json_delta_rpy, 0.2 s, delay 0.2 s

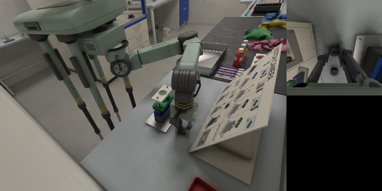R 621 -171 21, 0 0 -100, -99 15 0, 26. Base. Camera 722 -529 532, -46 62 -64, 86 48 -16

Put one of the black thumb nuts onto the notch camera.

{"arm": {"position": {"x": 0.0, "y": 0.0, "z": 22.6}, "grip": 0.18}}
